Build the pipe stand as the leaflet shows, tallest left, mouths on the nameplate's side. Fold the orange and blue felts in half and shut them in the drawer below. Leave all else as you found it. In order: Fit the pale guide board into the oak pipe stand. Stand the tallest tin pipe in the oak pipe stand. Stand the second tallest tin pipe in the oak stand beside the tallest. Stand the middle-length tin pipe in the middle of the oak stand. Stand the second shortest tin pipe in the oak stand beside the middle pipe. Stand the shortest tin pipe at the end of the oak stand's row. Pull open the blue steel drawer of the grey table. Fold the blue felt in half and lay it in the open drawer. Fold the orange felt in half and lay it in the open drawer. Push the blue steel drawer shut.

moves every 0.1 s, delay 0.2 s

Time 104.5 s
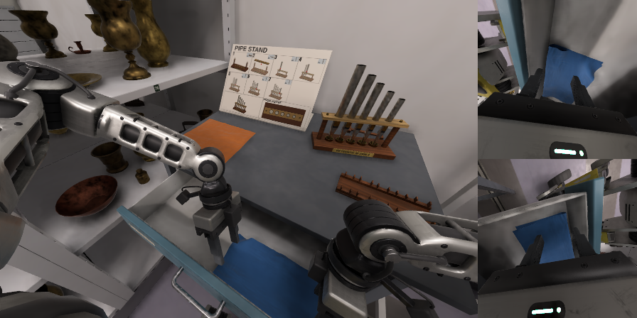C539 R539602261487597478449475418056e615548250 L495601288517591462551525583056e420522311

R506457518514500493500 L507457519515501493500
R498467528514501496500 L498467529514502496500
R490478540512502500500 L489479540511502500500
R483489546510502505500 L483491547508502504500
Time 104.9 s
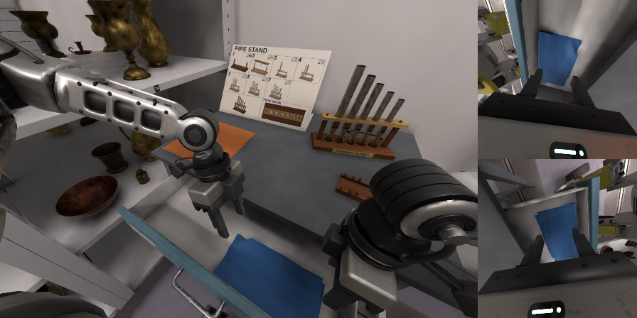C539 R540585270495600498448496415056e613537255 L497584297525595480553504585056e414512306

R480496547508502508500 L480499548507502507500
R479500548507502509500 L479501548506502508500e502497500
R479501548507502509500 L479501547506502508500e505496501
R479501548507502509500 L479501547506503508500e507498503
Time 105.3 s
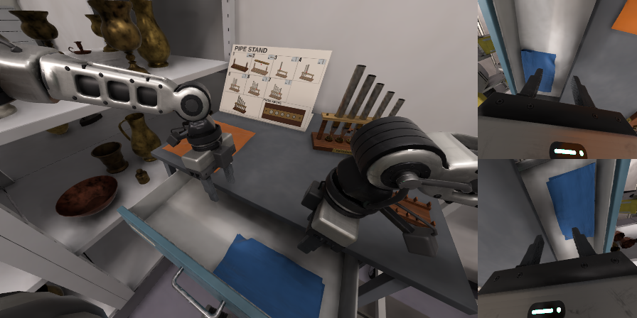C539 R532582290486598511445502417056e608537261 L489581318517598490556499583056e412511305

R479500548507502509500 L479501548506503508500e508499504
R478500548507502509500 L479501548506502508500
R478500548507503510500 L479501548506502508500
R479500548507503510500 L479500548506502508500
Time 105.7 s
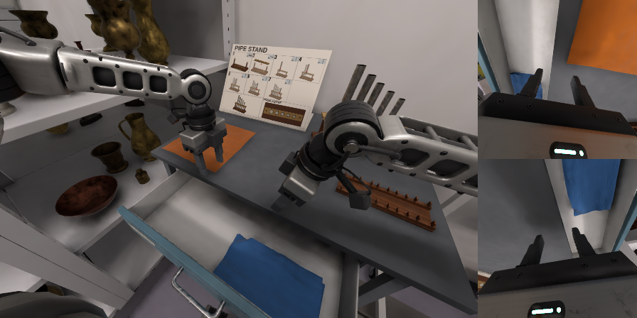C539 R522581314472593522442502419056e601540267 L479581341503600499559499581056e415511306

R480501548507502509500 L479500548507502508500
R479500548507502509500 L479500547507502508500
R479500548507502509500 L479500548506503508500e518502508
R479500548508502509500 L479500548506503508500e521502509
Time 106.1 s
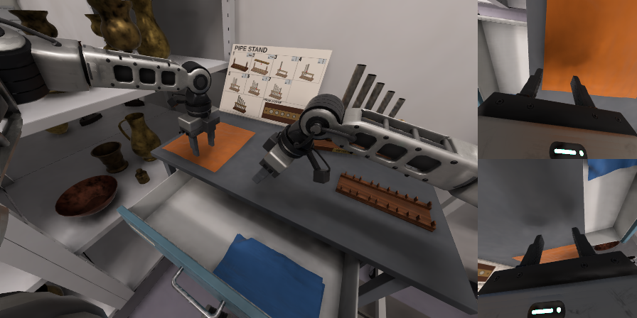C539 R513581335461586532438502421056e592544273 L469581362491599508562499578056e421512310

R479500548508503509500 L479500548507502508500e522505509
R479500548507503509500 L479500548507502508500
R480499548507502509500 L480500548506503507500
R481499546507502509500 L481500546506503507500
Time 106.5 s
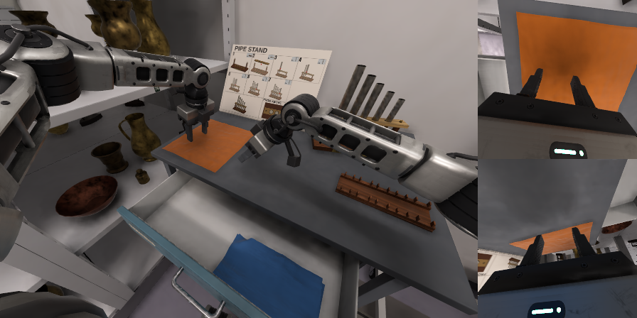C539 R505581353453578541436501423056e580547278 L461581381481597516564500576056e431515314

R483500541506502508500 L483500543506502507500
R486500533505502506500 L487499534505501505500
R490500524504502505500 L491500524504501504500
R495501512 L495500513
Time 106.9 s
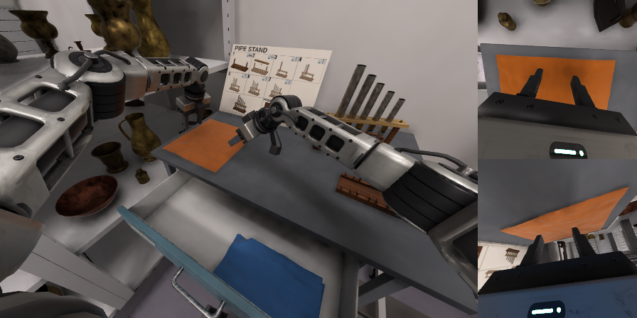C539 R498580370445569548434500425056e564547282 L454581398473593524567500574056e445524317

R499501504
R501500501501500500500
R500500500
hold
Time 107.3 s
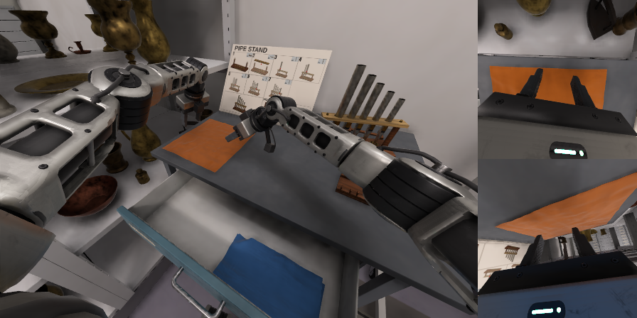C539 R496580373444566550433500426056e561547282 L452581402471592526567500574056e450527318

hold
hold
R501509498 L500508498
R501517497 L499516496
R501521497500501500500 L499520496501500500500
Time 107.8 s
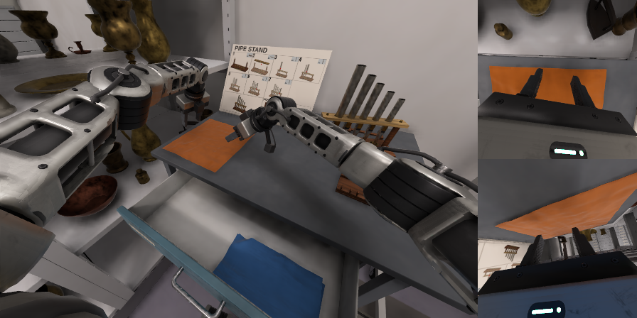C539 R496580373444566550433500426056e561548282 L452582402471592526567500574056e449527318

R500519497 L499519496
R500515498 L500515498
R500512500 L500512499
R500510500 L501510500
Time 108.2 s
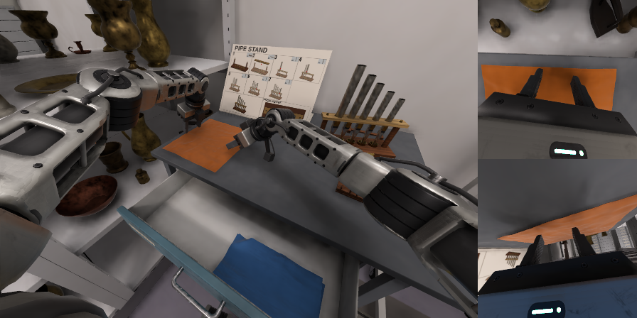C539 R497589372444566551433500426056e562553281 L452590400471592527567500574056e445528318

R500508499500500500489 L500508500500500500489
R500507500
R500506500499500499490 L500507500499500500490
R501506501499500499490 L501507501499501500490
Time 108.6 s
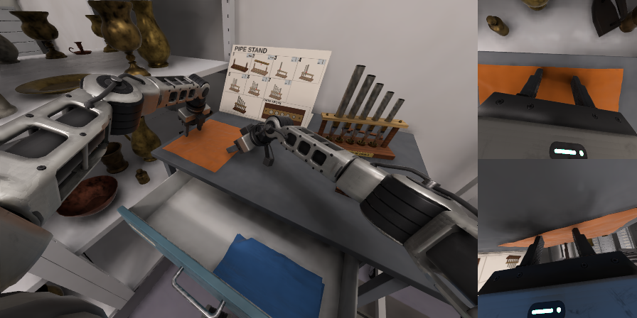C539 R496591372444565551433500426045e561554281 L452592400471592527567500574045e445530318

R501505501499500499490 L501506501500501499490
R501506501499500499490 L501506501500500499490
R501506501499500499490 L501507501499500500490
R501506501499500499490 L501507501499500500490
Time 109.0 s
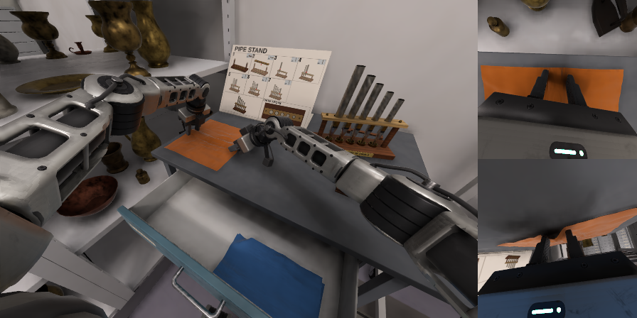C539 R496591372444565551433500426026e562554281 L452592400471592527567500574026e445530318

R501505501499500499490 L501506501500500499490
R501506501499500499492 L500506500500500499492
R501506501499500499494 L500507500499501500492
L501507501
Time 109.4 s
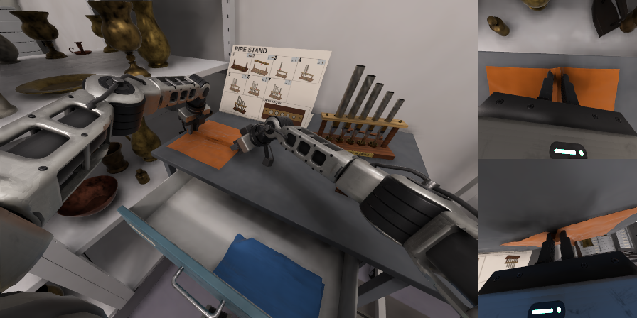C539 R496591372444565551433500426007e561554281 L452592400471592527567499574007e445530318

R502506501499500499495 L501507501500500500495
hold
hold
hold
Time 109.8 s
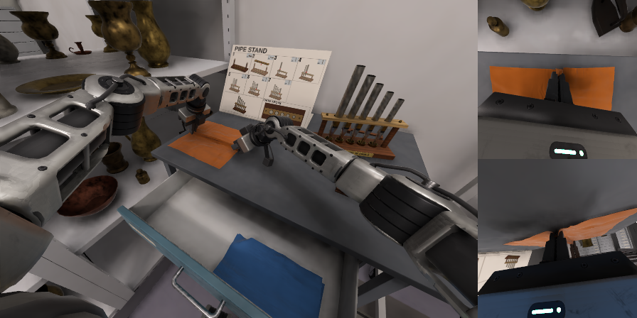C539 R496591372444565551433501426002e561554281 L452592400471592527567499574002e445530318

R501500501 L500500500
R501492500 L500492499499500499500
R501479497500499499500 L499480496500498499500
R499468492502497499500 L498468492501496499500
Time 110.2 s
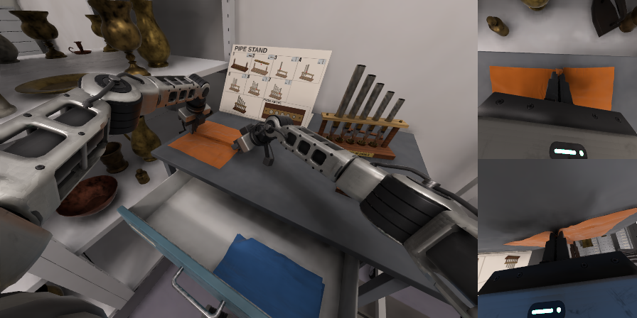C539 R497590372444566550433500426002e562553281 L452591399471592527567500574002e444528317

R498462489502495498500 L498463489502495499500
R498460488502494498500 L498460487502495498500
R498459487502494498500 L497459486502494498500
R497459487502494498500 L498459487502494498500e486475490
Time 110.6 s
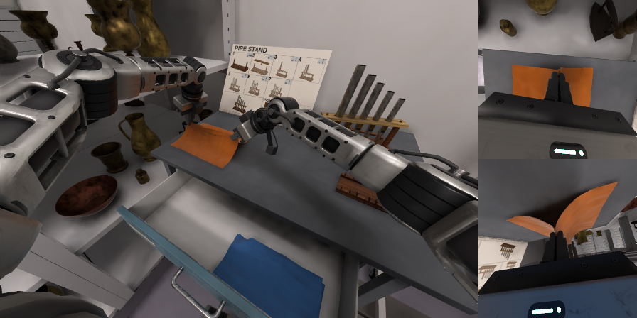C539 R496574368443566549438504422002e568546282 L451575395471592527562496578002e436518315

R498459487503494498500 L498460487503494498500e488474490
R498461488503494499500 L498462487502494498500
R498469490502495499500 L498469490501495499500
R498478494501496499500 L499478493501497499500
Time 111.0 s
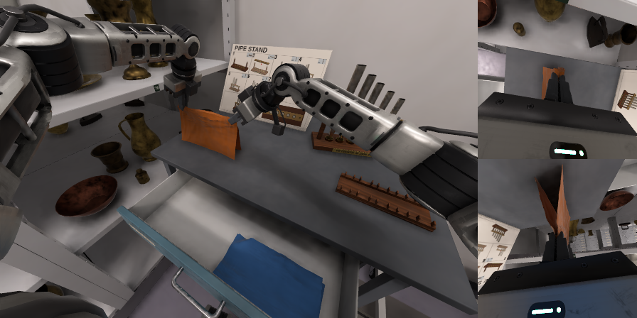C539 R495557362440566546445509417002e571538282 L450557389472592528555491583002e430508311

R499489497 L500489496
hold
L500501501500499500500
hold
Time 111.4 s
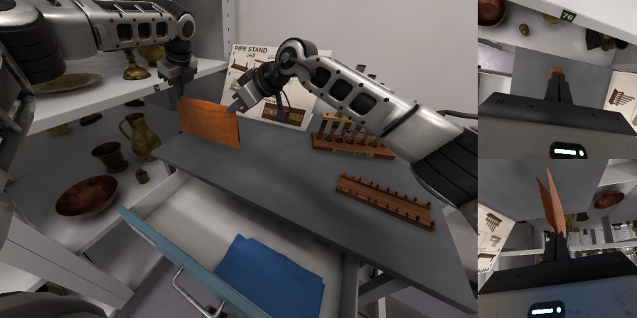C539 R494550360439566545448510415002e571535282 L450551387472592529553490584002e429505310

L500500500
hold
hold
hold
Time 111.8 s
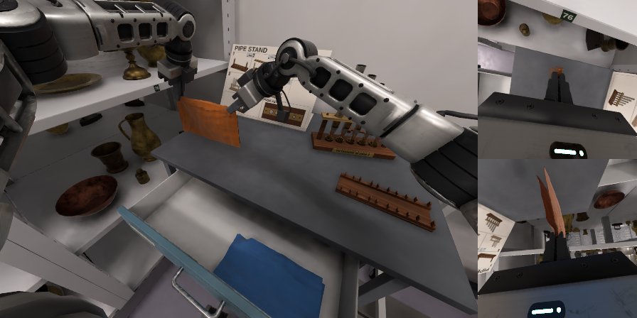C539 R494551360439566545448510415002e571535282 L450551387472592528552490585002e429505310

hold
hold
hold
hold
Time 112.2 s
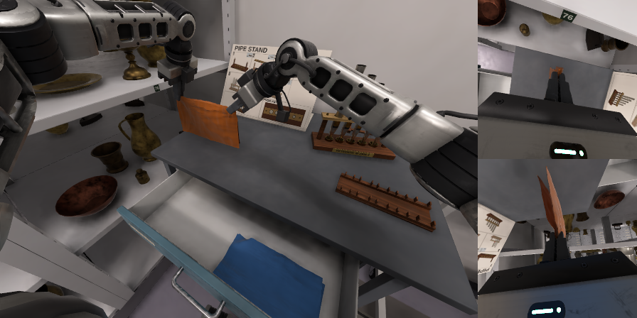C539 R494551360439566545448510415002e571535282 L450551387472592528552490585002e429505310

R500500487500500498500 L500500488500500499500
R501500474499500496500 L501500474499500497500
R501499463498500494500 L501498463499501495500
R501499457497501493500 L501499457498501494500e465494480
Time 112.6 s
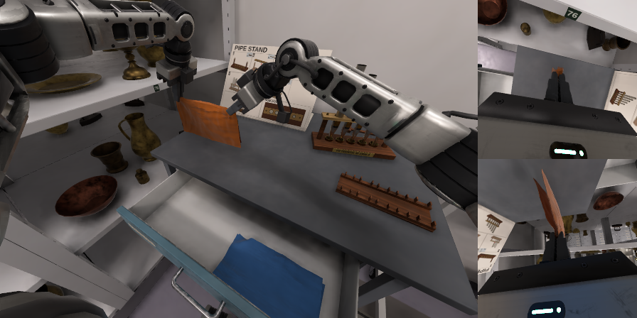C539 R495551355441568545448511415002e575535281 L450551382473592528552489585002e423504307

R501499455497501493500 L501500454498500494500
R502499454497500493500 L502500453498500494500
R502501454497500493500 L502500454497501494500
R502503456497501492500 L501503455497500495500
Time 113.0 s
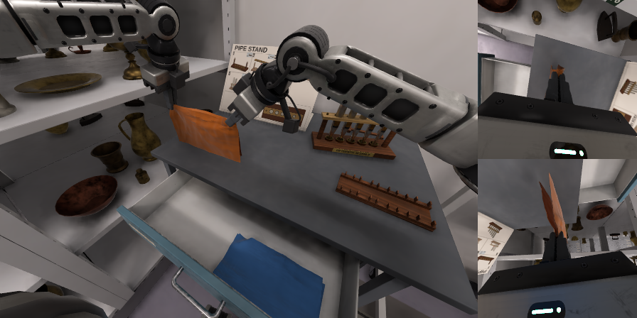C539 R495550336449575543448513416002e583531278 L451551363482595527552486584002e408503299

R502513461496501491500 L502513461497500494500
R502525469495501491500 L502524469497501493500e480513487
R502535483495501492500 L502535482496501494500
R502540494496501493500 L502540494496501495500
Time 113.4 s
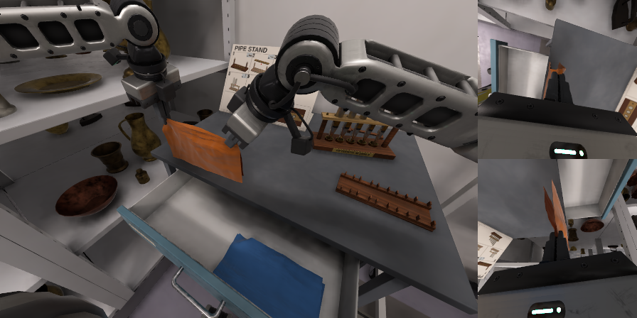C539 R496556319460582540448515416002e585528277 L452556346491597524552484584002e397508292

R502542499496501493500 L502543500496500495500
R503542500496501493500 L502542501497500495500
R503542500496501493500 L501541500498501495500
R502542500496501494500 L501541500498501495500
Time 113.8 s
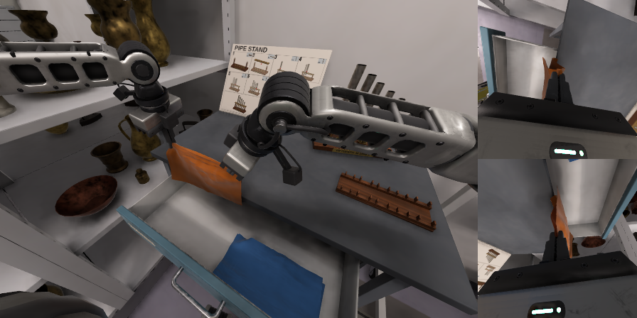C539 R497574317469588535448515416002e583534278 L453574344498598518551485585002e395515292

R500540498496501495500 L499540499498500496500
R498538493496500498500 L497538495497500498500
R492532484493500502500 L491533486494500502500
R487527476490500505500 L485527477490500506500
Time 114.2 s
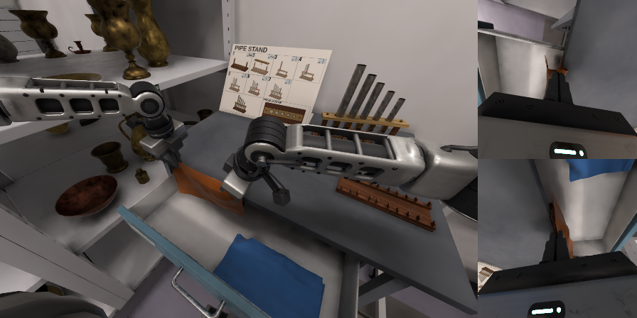C539 R497591316475592530448513415002e580541279 L453592343504599514551486585002e394521293

R484526473488500506500 L482526474488500508500e497514500
R485527474488500507500 L482527475488500508500e500513502
R485527475488500507500 L483528476488500508500
R485527474488500507500 L484526476488500508500
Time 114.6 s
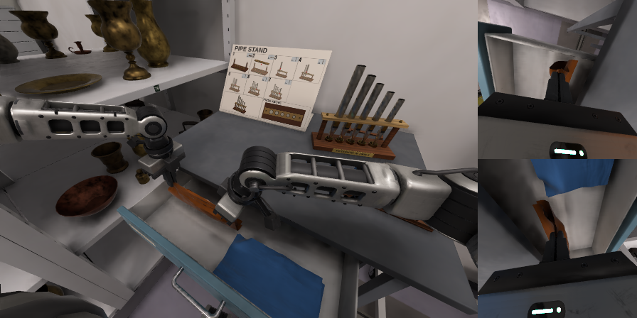C539 R490603305467593515448495415002e578551278 L446604332494600498552505585002e394526294

R485525474488500507500 L483525475488500507500e503512504
R485523475488500507500 L483524476489500507500e500514502
R488518478490499506500 L485518479492500506500e500508500
R491511483494499504500 L489511484494500504500
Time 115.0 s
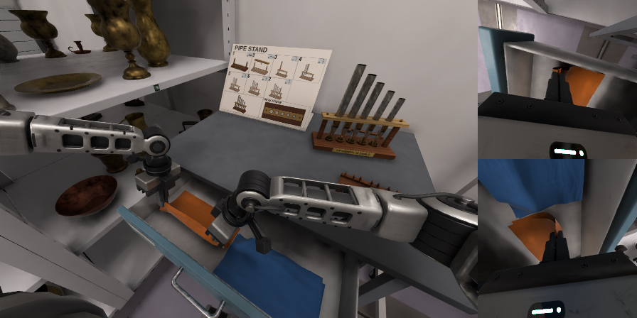C539 R484614295457590499449475418002e576561275 L439615321484597481551525583002e395531295

R495505490497500502500 L493505491
hold
hold
L499499501500500501500
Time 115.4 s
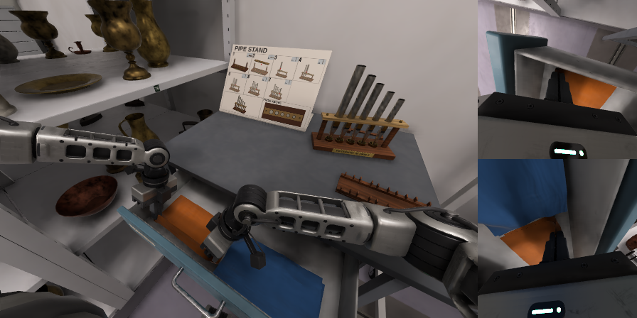C539 R481618290454588494451469419002e576565273 L437618317481595476550531581002e394532295

hold
R501500500499500500512 L499499502500501501512
R501498499 L499498502
R500496500499500500500 L499497501500500501500
R499497500
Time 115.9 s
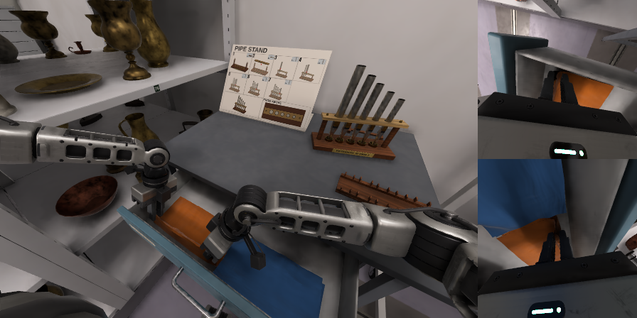C539 R481618289454588494451468419014e576565273 L436618317480595476550531581014e394532295

R499497500 L500498500
R501491502 L501492502
R503483506500500500516 L503484505500500500516
R505476509501500499500 L505478507501500500500
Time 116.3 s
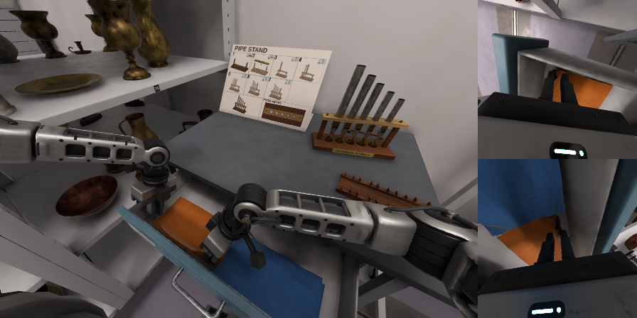C539 R481615290454589493451468419014e576564274 L436616317480595476550532581014e394531295

R506470510503500498540 L505475508502500499500
R507465510505500497540 L505470509504500497500
R509462510506500496520 L504467506505500496486
R512458506505500495500 L497472492505500494500
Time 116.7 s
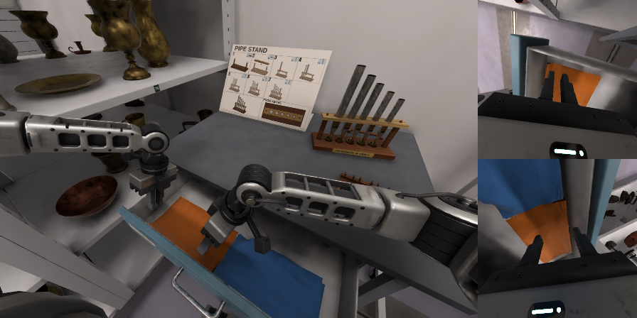C539 R484603294456590497450473418070e577556276 L438605321482596479550528582014e393529293

R515456500504500495500 L488480477504499493500
R516455496503499495500 L481487468502499492500
R517456495503499495500 L480492465501499492500
R516459496502500495500 L481495466501499493500
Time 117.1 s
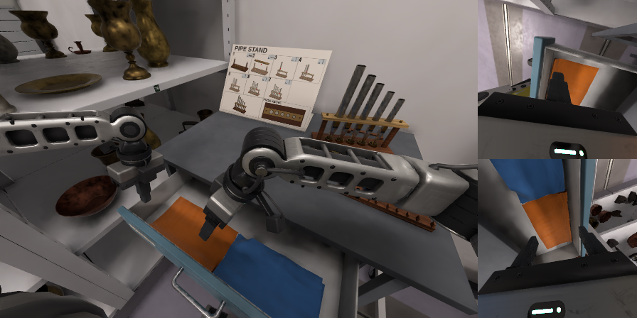C539 R490584295463593503449482416080e580544279 L434595313492599485552517584000e382531277

R514463496502500495500 L483495470501499495500e486520451
R511471496 L487496477500499496500
R508480497501499498500 L491498484500500497500
R504490499 L495499492
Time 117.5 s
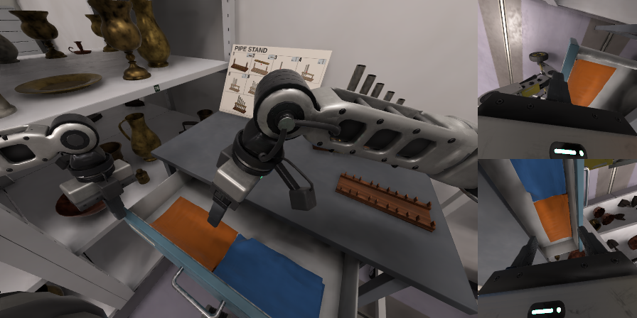C539 R496567293469595506448489415080e583533279 L427593300501599487552511585000e375539256

hold
hold
hold
R500500500
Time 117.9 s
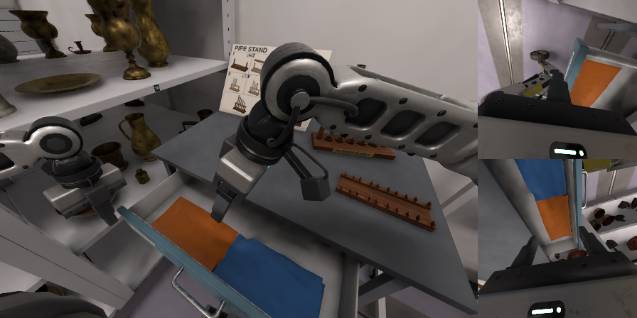C539 R497565292470595506448489415080e583531278 L425593298502599486552511585000e375540253

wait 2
L500513499500500499500
L500526499
L501533500500499499500
L503533503
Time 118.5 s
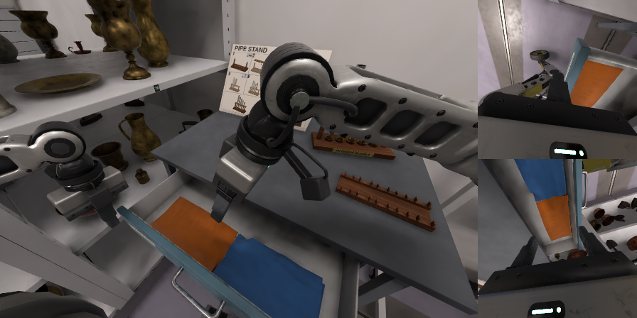C539 R497565292470595506448489415080e583531278 L425598298503599486552510585000e375540253

L507523511501500499500
L512511521503500498500
L518504531508500495500
L525503543513500492500
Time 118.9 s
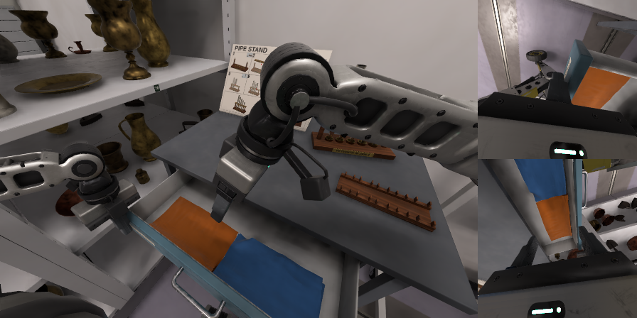C539 R497565293470595507448490415080e583531279 L428608301504599487552509585000e376537260

L528503548515500491500
L529503549516500490500
L529503549517500490500
L529503549518500490500
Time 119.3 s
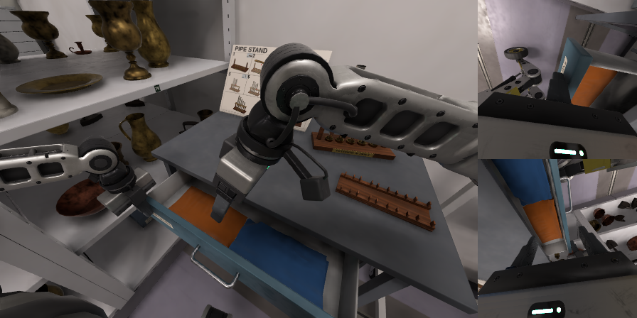C539 R497565293470595507448490415080e583531279 L438609318517598507551485585000e378535268

L528503549518500489500
L526502545517500489500
L521502537512500493500
L516501528507501496500
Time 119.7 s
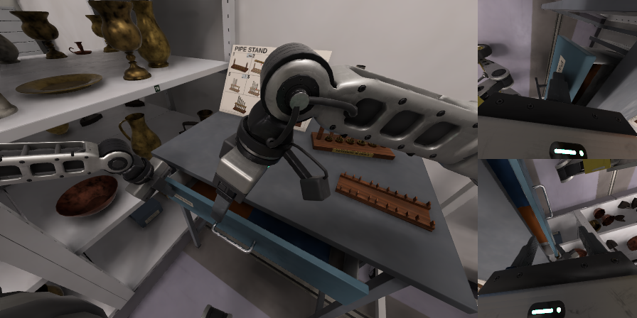C539 R497565293470595507448490415080e583531279 L449610336530590530547458578000e381534277

L512501522
L510501518
L508501515
L507501513
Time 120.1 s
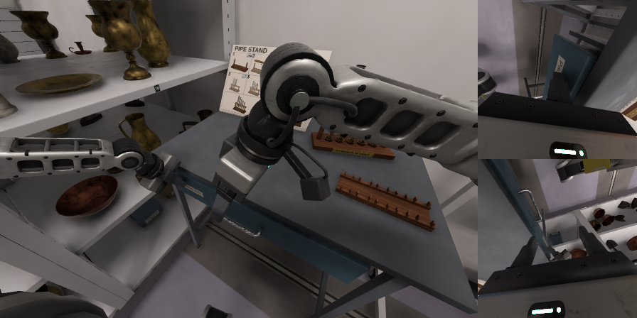C539 R497565293470595507448490415080e583531279 L454610344533588534546453576000e385533283

L506501512
L506501512
L506501511
L506501511502500499500
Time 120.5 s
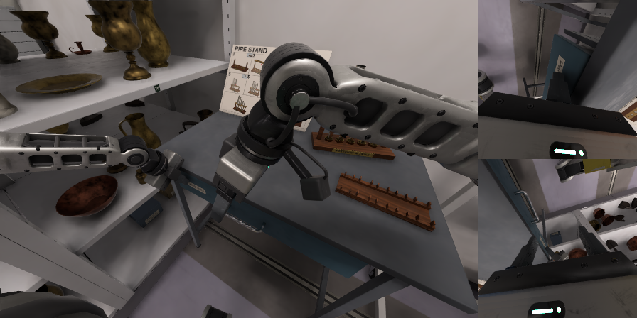C539 R497565293470595507448490415080e583531279 L455610346533588534546454576000e386533285

L506501512
hold
hold
L501499504
L496495496502501499540
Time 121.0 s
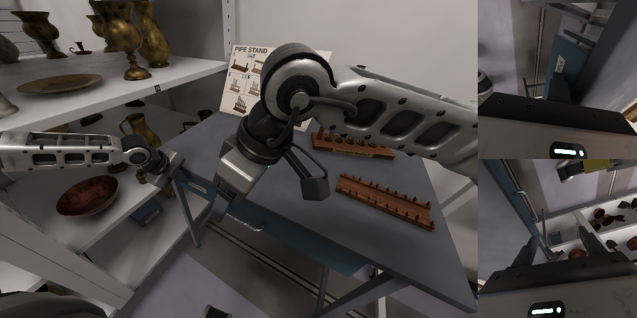C539 R497565293470595507448490415080e583531279 L455610346532588534546454576000e387533286

L492488488501500500540
L491476486500500500540
L496459494498501501540
L497454495495501503500
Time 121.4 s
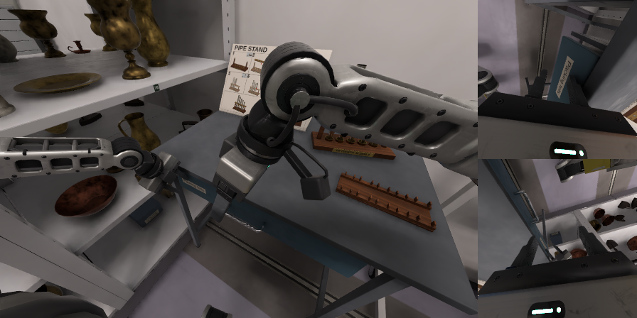C539 R497564292470595506448489415080e583531278 L452606340532589533546455577051e383533278

L504434506499500501500
L505427508501500500500
L504437507501500500500
L497460497496500502500
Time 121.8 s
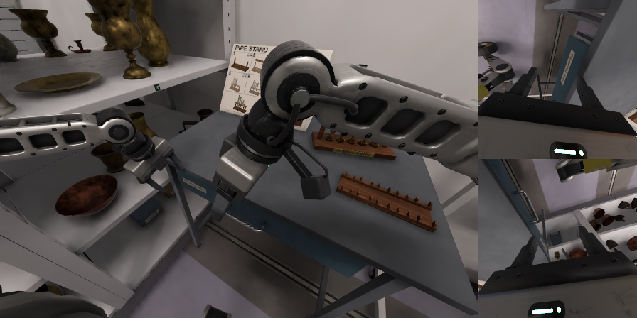C539 R497564293470595507448489415080e583531279 L450586338525594522550468581079e382530279

L497469497496500502500
L499479497497500501500
L500490499
hold
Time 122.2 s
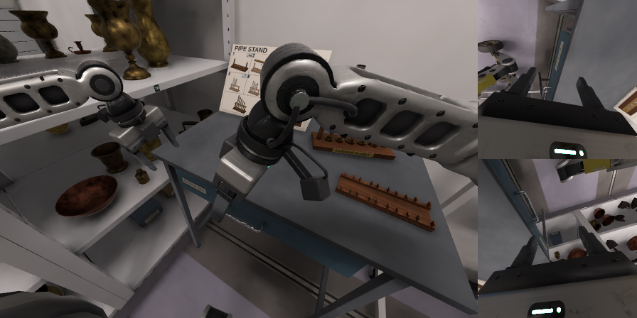C539 R497565292470595506448489415080e583531278 L449573337522596516550475583079e384528280

L500499500500500501500
hold
L500500500500500500500
hold
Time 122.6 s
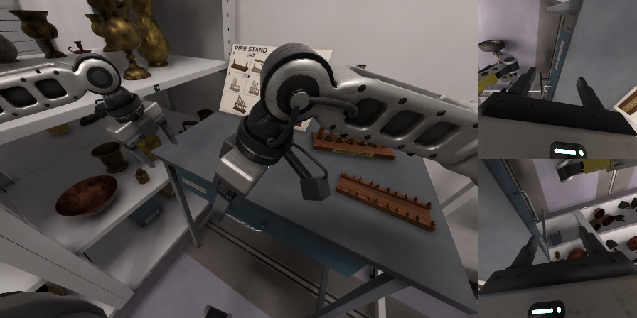C539 R497565292470595506448489415080e583531278 L449572337521596516550475583079e384528280

hold
hold
hold
hold
